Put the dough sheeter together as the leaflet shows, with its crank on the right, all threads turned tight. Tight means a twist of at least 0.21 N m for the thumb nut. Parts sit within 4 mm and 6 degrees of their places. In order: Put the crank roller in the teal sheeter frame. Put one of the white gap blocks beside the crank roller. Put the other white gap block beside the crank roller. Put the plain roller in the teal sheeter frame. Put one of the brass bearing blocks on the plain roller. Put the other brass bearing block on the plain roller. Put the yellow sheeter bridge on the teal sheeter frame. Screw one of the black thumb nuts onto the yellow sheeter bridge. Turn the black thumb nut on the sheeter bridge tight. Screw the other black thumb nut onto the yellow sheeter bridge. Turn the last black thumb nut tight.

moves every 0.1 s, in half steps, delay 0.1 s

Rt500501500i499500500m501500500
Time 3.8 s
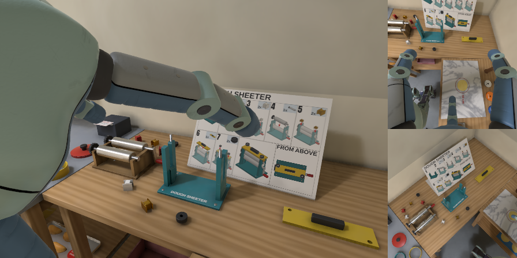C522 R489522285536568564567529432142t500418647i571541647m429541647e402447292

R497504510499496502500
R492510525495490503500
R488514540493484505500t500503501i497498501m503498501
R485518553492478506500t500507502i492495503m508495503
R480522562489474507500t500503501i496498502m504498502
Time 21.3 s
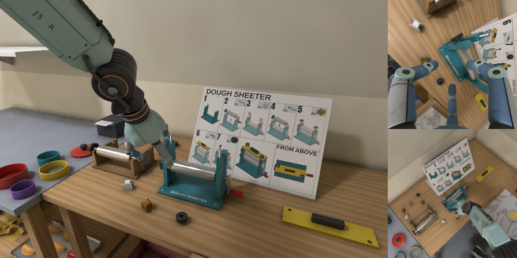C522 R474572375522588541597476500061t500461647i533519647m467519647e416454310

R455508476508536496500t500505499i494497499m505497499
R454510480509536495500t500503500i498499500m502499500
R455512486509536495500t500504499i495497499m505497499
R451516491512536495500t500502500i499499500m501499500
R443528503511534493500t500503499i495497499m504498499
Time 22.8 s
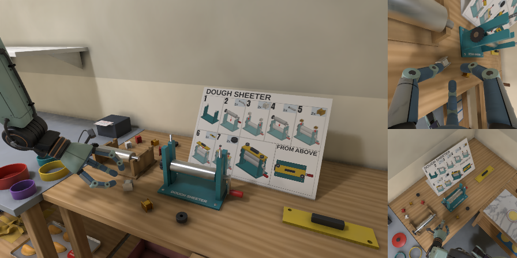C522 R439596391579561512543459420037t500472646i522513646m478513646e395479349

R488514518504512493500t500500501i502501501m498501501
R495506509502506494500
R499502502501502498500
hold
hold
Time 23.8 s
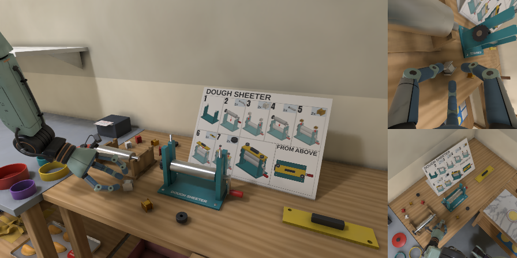C522 R443601393581557508537459417038t500473647i523514647m476513647e396485355

R522514502t500506500i495497500
R512508502t500505500i495497500m505497500
Rt500505500i495497500m505497500
Rt500505500i495497500m505497500
Rt500500499i495497500m500500499
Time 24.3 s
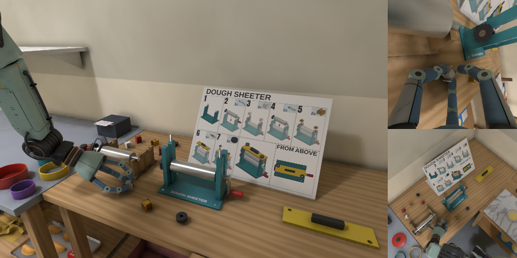C522 R446603393581558508537459416024t500480647i516509647m482511647e398487356

Rt500500499i495497500
Ri495497499
Ri495497500
Ri495497500
Ri496497500
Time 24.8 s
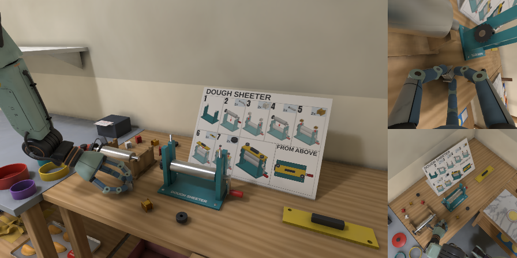C522 R446603393581558508537459416019t500480647i509505647m481511646e398487356

Ri495497499
Rt500503499i496498498m504497499
Rt500506497i493496495m508495496
Rt500508497i493496495m509494496
hold
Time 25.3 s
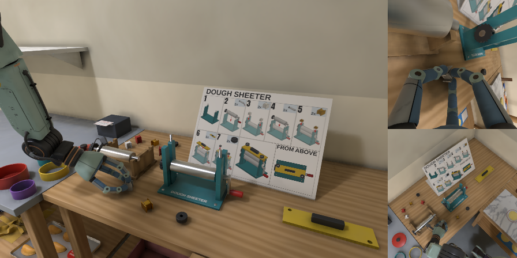C522 R446603393581558508537459416013t500481646i504502645m483510646e398487356

hold
R500482500m509494496
R503464500500498500500t500507497
R513456500501490498500
R522454502501480498500
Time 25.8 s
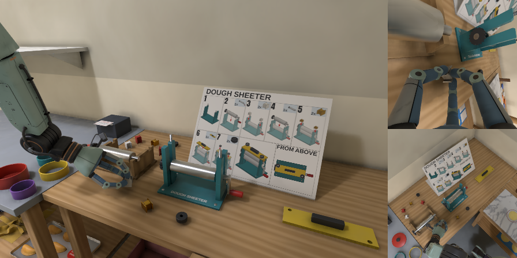C522 R447597393581557511539459418012t500481646i504502645m484511646e398482352

R532448503501472498500m509493495
R537442502503466497500
R540438502503464497500
R539438503503462497500
R539440503503462497500
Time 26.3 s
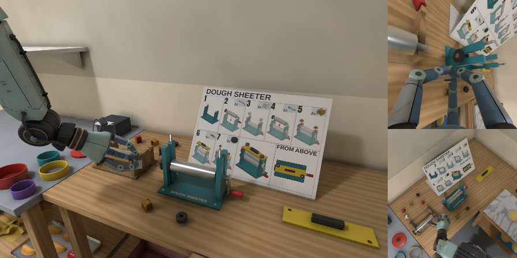C522 R457581395575555537562460433012t500481646i504502645m484511646e406468337

R540440502503464497500
R539444503503464497500
R536446504503462497500
R534452502503462497500t500508497m508492496
R534456502503462497500
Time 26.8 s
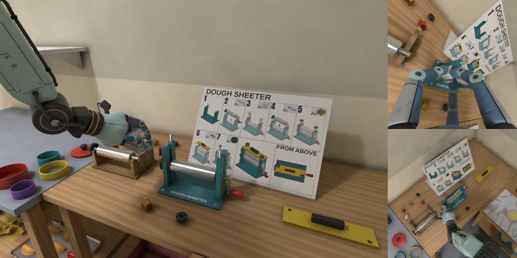C522 R466566396559552561581459457012t500481646i504502645m484511646e411458321

R533462504503464497500
R532464505503466497500
R538474508501472498500
R544484510501476498500
R536500509501480498500
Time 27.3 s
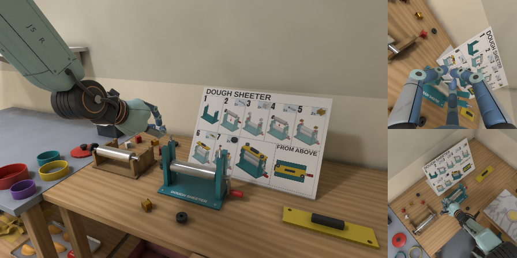C522 R476558398540550577589458480012t500482646i503502645m483510646e417456314

R523512506501486498500t500508496i496498497m509491494
R507510504501492498500
hold
hold
R500500500
R500502500i497498498m508491495
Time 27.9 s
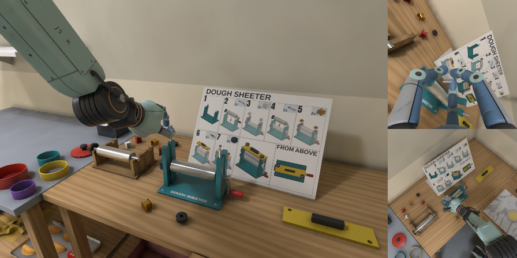C522 R479560399535549580590458486012t500482646i503502644m483510646e420458316

R500514500
R500526500502498501500
R501532498
R501532498
R498526499
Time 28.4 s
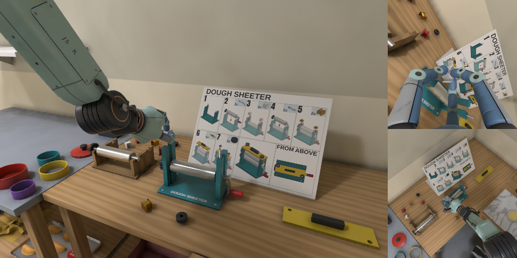C522 R479565399534549580590458487012t500482646i504502644m483510646e424461320

R498520499
R500516500
R500516500
R500516500
R500516500
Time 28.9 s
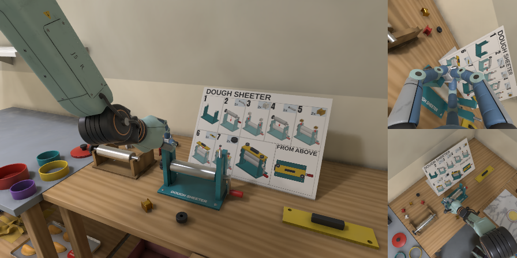C522 R479570399534549580590458487012t500482646i504502644m484510646e426463323

R500510500
hold
hold
R503498500t500510495i496497498m510489493
R508496499t500509496m509491495
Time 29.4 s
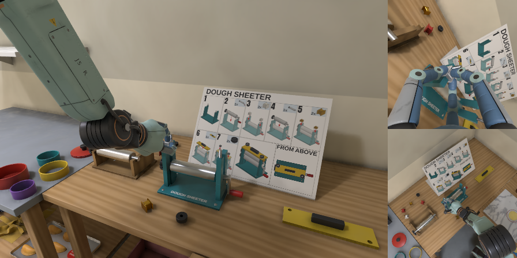C522 R479572399534549580590458487012t500482646i504502644m483510646e428464324

R511494499t500503499i499499500m503497499
R513494497t500499500i501501500m499501500
R515494497t500499500i503503500m498503500
R517494498t500502499i501501500m499502500
R516494500t500503498i503502500m498502500
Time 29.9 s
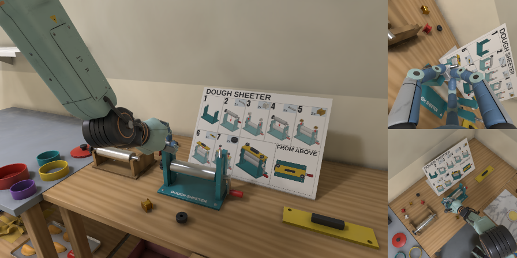C522 R481571399534549580590459487016t500476647i504502644m483510645e428464323

R516496500t500500498i508505501m494503501
R514498499t500493498i522513502m488507501
Rt500493498i521512502m491505501
Rt500495498
hold
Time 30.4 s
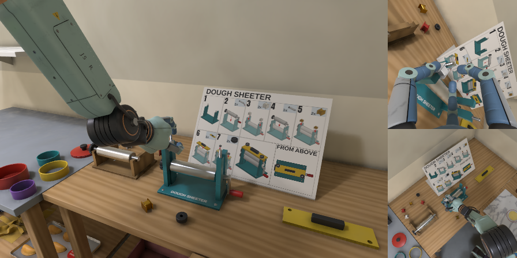C522 R483570398534549580590459487048t500463646i524513646m473516647e429464322

Rt500500499i503502500m499500500
hold
Rt500502500i501501500
hold
Rt500503500
Rt500503500
Rt500503501
Rt500503501
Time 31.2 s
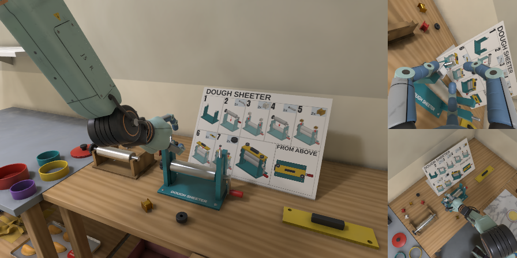C522 R483570398534549580590458487053t500463646i528516646m472517647e429464322

Rt500503500
R500502500t500503500
R502510501t500504499
R502520501
R502526501
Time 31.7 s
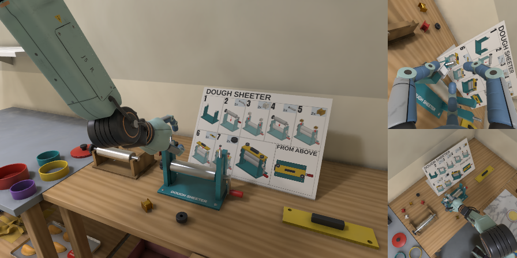C522 R483572398534549580590458487052t500464647i528516646m472517647e430465323

R501530498
R503530500t500503500
R503530500
R501528498
R502522501t500496500i506504500m494503500
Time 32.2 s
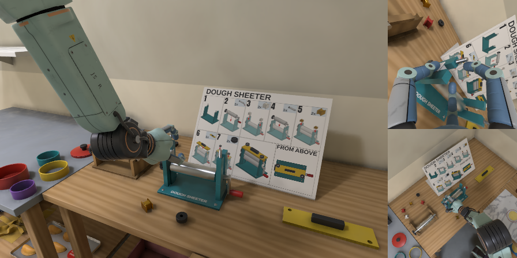C522 R483580398534549580590459487052t500464647i528516646m472517647e434470328

R502510501t500495499
Rt500494499m495503500
R500498500
Rt500501500i501500500
hold
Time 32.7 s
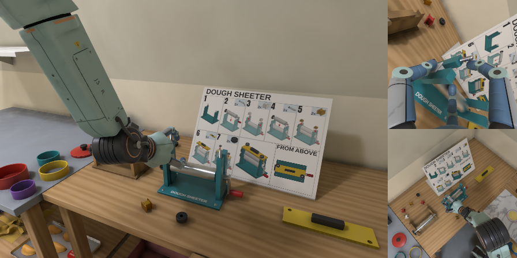C522 R483581398534549580590458487065t500458646i534520646m466520647e434470328

hold
R496484492
R492466481i499499500m502499500
R481446469498496499500i499500500m501500500
R468432466498488499500
R451432478498478499500t500504500i495497499m505497499
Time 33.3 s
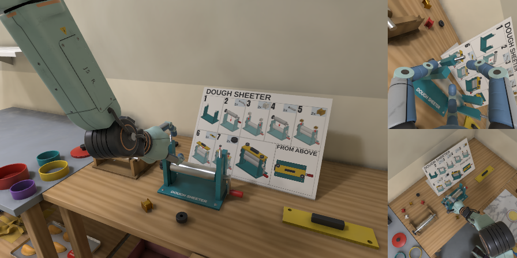C522 R480572394533549581590458489062t500460646i534520646m467520647e427462320

R439440496497470500500i497498500m503498500
R441468531496466499500t500506499i493496498m507495498
R447498565496464499500t500503500i498499500m501499500
R453518588497464500500t500504499i495497499m505497499
R458526595497466500500t500502501i500500501m500500501
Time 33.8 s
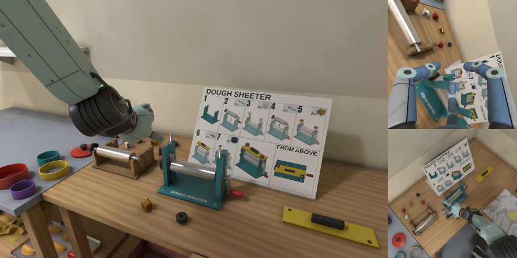C522 R466563399512551585589457513050t500466646i528517645m472516646e422458316

R458532595497468500500t500503500i496498500m505497500
R455538595498468499500t500502501i500500501m500500501
R455544592498468499500t500503499i496497499m505497499
R455550590497468500500t500502501i499499501m500500501
R453556586497470500500t500503499i496498499m505497499
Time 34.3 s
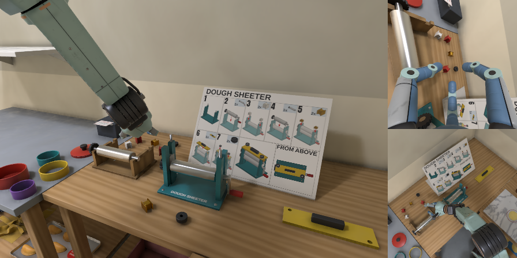C522 R452573427484554583580457543042t500470646i525515646m476514646e429473335

R451560581498470499500t500502501i499500501m500500501
R451564579498470499500t500503499i496498499m505497499
R452564574497470500500t500502501i499499501m500500501
R454562568497472500500t500503499i496497499m505497499
R459556559498476499500t500499500i501500500m499500500
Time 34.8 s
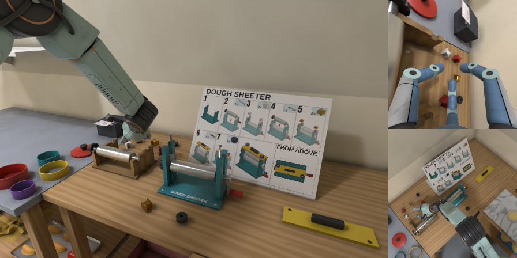C522 R439590448462557573564459565035t500474646i522513646m478512646e432494352

R469542544500482500500t500501500i500500501m499501500
R480526530500488500500i501501501
R490514515
hold
hold
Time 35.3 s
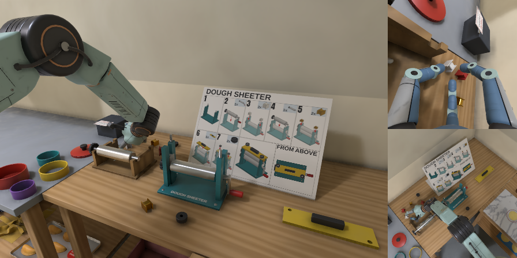C522 R433598457453557567555459573035t500475646i522513647m478513646e432504357

hold
hold
R495504509
R490512518
R487518525
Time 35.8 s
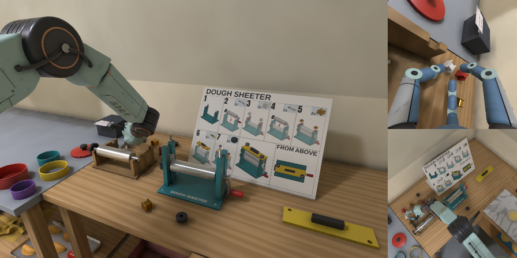C522 R432599458454557568555459573035t500475646i522513647m478513646e431506358

R484520529t500504500i496497500m504498500
R484518523
R487516515t500505500i495497500m504498500
R495508509t500504500i495498500m504498500
Rt500504500i495498500m504497500
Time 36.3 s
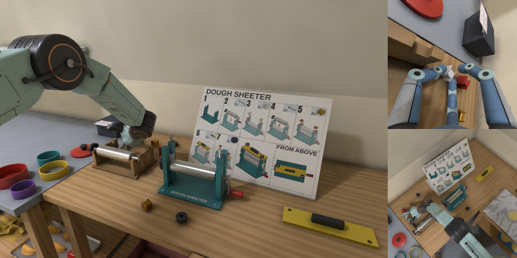C522 R429603464454557567555459573026t500480646i518510647m482511646e430511361

Rt500499500i495497500m499500500
Ri495497500
Ri495497500
Ri495497500
Ri495497500
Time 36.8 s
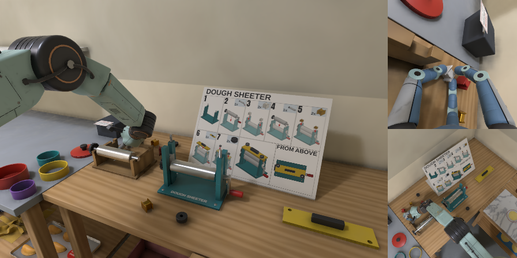C522 R429603464454557568555459573021t500479647i510506647m481511647e430512361

Ri495497500
Ri495497499
Rt500504499i496497497m504497498
Rt500505500i498498499m504497500
Rt500502500m501499500
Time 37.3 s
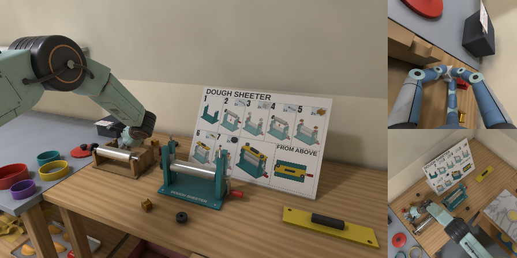C522 R429603464454557568555459573014t500481647i504502645m482511646e430512361

Rt500502499i497499499m503498499
Rt500505497i493496496m507495496
Rt500508496i490495494m511493494
hold
Rt500506497i494497496m508494496
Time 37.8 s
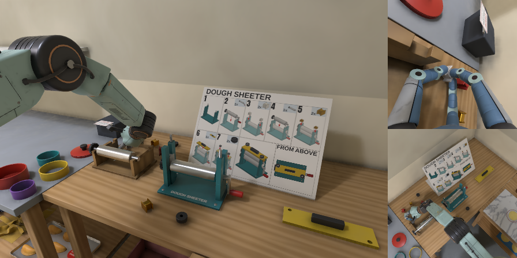C522 R429603464454557568555459572011t500482646i502501645m483511646e430512361

Rt500504498i496498497m506495497
R500498500
R505486494
R513470485500502500500i496498498m505495497
R531462471500508500500
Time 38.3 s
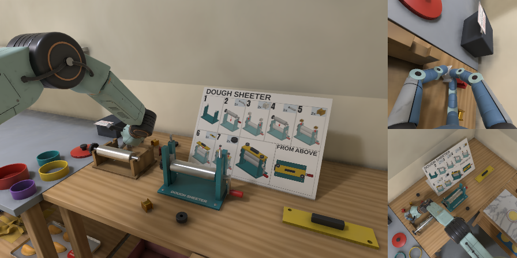C522 R430600462454557568556459572011t500481646i502501645m483511646e430508360

R552456462501514498500
R567454454503518500500
R574454447502522501500
R577452444502524501500
R579452446503524500500t500506498m506494497
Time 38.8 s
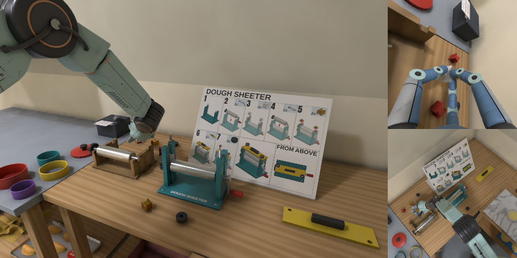C522 R448587449467556576568458560011t500481646i502501645m483510646e434492350

R580452444501522498500
R579452446501522498500t500506497i496498497m507493496
R579452446503524500500t500507497i495497497m508493496
R579452446503524500500
R581450445503524500500m509493495
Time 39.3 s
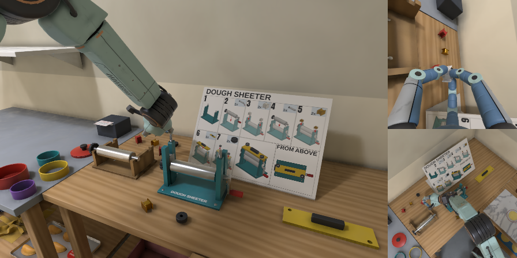C522 R468576436484554583578456544011t500481646i502501645m483510646e437482340

R579452446503524500500
R577454444503526500500
R578458440503528500500
R579460436503530500500
R576466433503530500500t500508497
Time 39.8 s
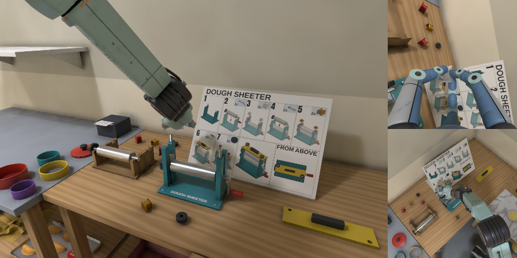C522 R492562418507551586587455520011t500481646i502501645m483510646e438471326

R573472428503526500500m509492495
R569482422501522498500
R563494414501520498500
R557504409503522500500
R549508416503522500500
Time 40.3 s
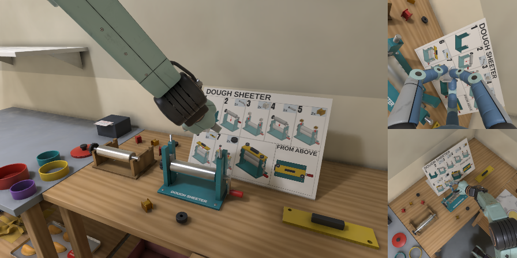C522 R510558395525549583589454500011t500481646i502501645m483510646e439466317

R540510427501520498500
R529510443500514500500
R519508461500510500500
R510504482
R503500497500502500500
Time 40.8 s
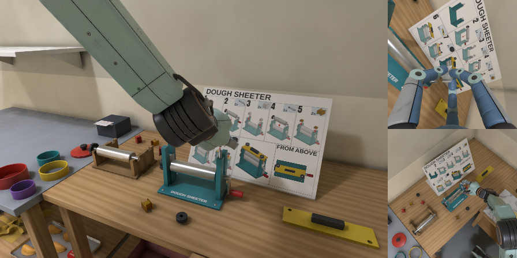C522 R517560382535548580588454489011t500481646i502501645m483510646e441465313

R500500500
hold
R500502500
R500514503499498504500
R500526503499496507500t499508496i496498498
R502530501
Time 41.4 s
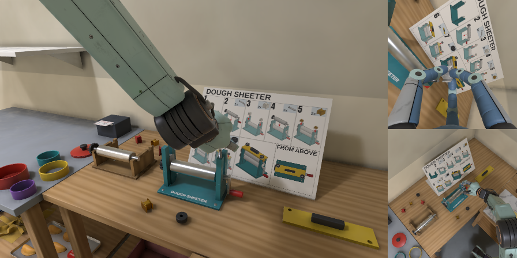C522 R517563382533549580589457490011t500481646i502501645m483510646e443467313

R500528500
R498524499
R498520499
R500518500
R500518500
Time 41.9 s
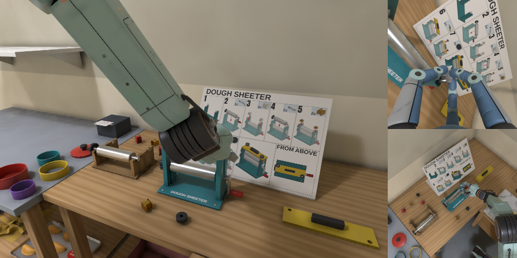C522 R517569382533549581590457490011t500481646i502501645m483510646e446469315

R500518500
R500516500
R500510500
hold
Rt499509496i497498498m509491494
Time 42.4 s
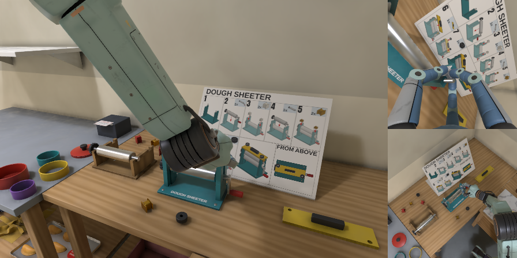C522 R518573382533549581590457490011t500481646i502501645m483510646e448472316

hold
R499498502
R497498503
R493496505t500507497m508493496
R492496506t500502499i499499500m503497499
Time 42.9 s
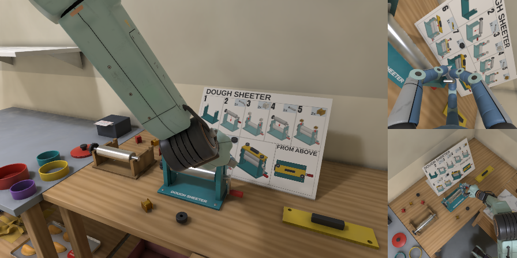C522 R517572382533549580590457490011t500482646i501501645m483511646e448471316

R491494508t500498500i501500500m499500500
R488494508t500495500i504502500m499500499
R488496511t500498501i502501500m503498499
R490496510t500497500i503502500m503497498
R490496510t500493501i510506501m500498499
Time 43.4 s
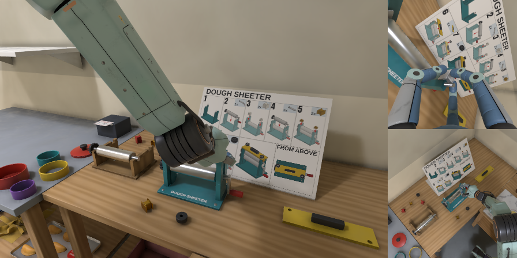C522 R515571383533550580590457490021t500479646i504502645m475517648e446470316

Rt500487500i523513501m493501498
Rt500491501i522513502m494500498
Rm495499498
hold
hold
